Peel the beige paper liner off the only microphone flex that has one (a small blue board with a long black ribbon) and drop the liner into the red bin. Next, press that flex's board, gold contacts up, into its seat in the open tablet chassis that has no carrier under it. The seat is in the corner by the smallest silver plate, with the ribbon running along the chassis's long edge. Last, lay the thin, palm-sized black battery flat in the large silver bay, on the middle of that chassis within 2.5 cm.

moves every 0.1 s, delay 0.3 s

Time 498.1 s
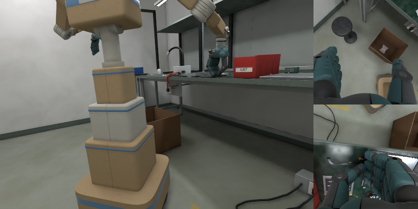C513 R615518555493599510442488581000t500489679i543508682m514508682r486508682l457508682e571433484 L376451674513590542596500471156t500597680i543407683m514407683r486407683l457407683e338422576

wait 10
Rt500492501i500508502m500508502r500508502l500508502
Rt500487501i500511502m500511502r500511502l500511502
Rt500485501i500512502m500512502r500512502l500512502
Rt500483502i500513503m500513503r500513503l500513503
Rt500483504i500510503m500510503r500510503l500510503
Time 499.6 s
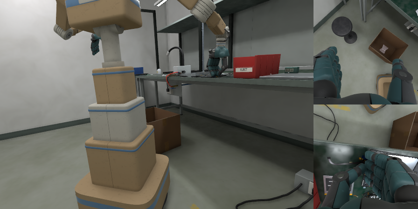C513 R615518555493599510442488581000t500489679i543508683m514508683r486508683l457508683e571433485 L376451674513590542596500471156t500597680i543407683m514407683r486407683l457407683e338422576

Rt500485506i500506503m500506503r500506503l500506503
Rt500496503i500501502m500501502r500501502l500501502
Rt500508501i500496501m500495501r500496501l500496501
Rt500514500i500491499m500491499r500491499l500491499
Rt500515499i500489498m500488498r500489498l500489498
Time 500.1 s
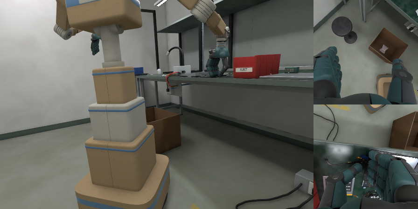C513 R615518555493599511442487580020t500475681i543520685m514520685r486520685l457520685e571433484 L376451674513590542596500471156t500597680i543407683m514407683r486407683l457407683e338422576

Rt500517496i500488496m500488496r500488496l500488496
Rt500504498i500491496m500491496r500491496l500491496
R501510492t500498499i500497497m500497497r500497497l500497497
R501510493t500494500i500504499m500504499r500504499l500504499
R500510493i500509501m500509501r500509501l500509501
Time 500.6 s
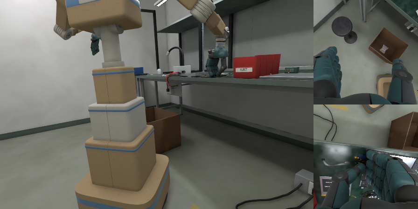C513 R614518557492599512442486580000t500487681i543511684m514511684r486511684l457511684e571434485 L376451675513590542596500471156t500597680i543407683m514407683r486407683l457407683e338422576

Ri500512503m500512503r500512503l500512503
R499510495t500496501i500515505m500515505r500515505l500515505
R498511497t500494501i500511504m500511504r500511504l500511504
R496512499t500496501i500506503m500506503r500506503l500506503
R495513500t500499500i500500502m500500502r500500502l500500502
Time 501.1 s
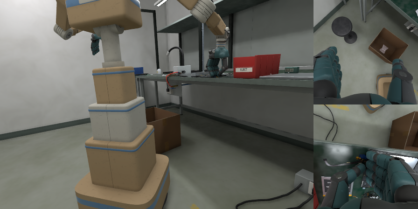C513 R615519556492599511442487581002t500485680i543513682m514513682r486513682l457513682e571434484 L377451674513590542596500471156t500597680i543407683m514407683r486407683l457407683e338422576

R495514500t500501500i500495501m500495501r500495501l500495501 L502499500
R496515499t500503500i500493501m500493501r500493501l500493501
Rt500504500i500494501m500494501r500494501l500494501
R499516494t500502500i500499502m500499502r500499502l500499502 L502497498
Rt500500499i500506503m500506503r500506503l500506503
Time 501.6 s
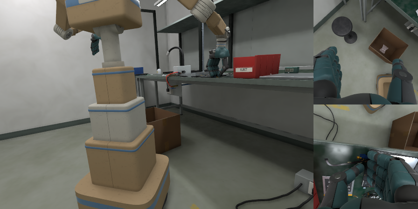C513 R615518556492599511442486580006t500482681i543514683m514514683r486514683l457514683e571433485 L376451674513590542596500471156t500597680i543407683m514407683r486407683l457407683e338422576

Rt500499500i500513503m500513503r500513503l500513503
R500517493i500511502m500511502r500511502l500511502
R499516495i500510501m500509501r500510501l500510501
R497512498i500510501m500510501r500510501l500510501
R497507500
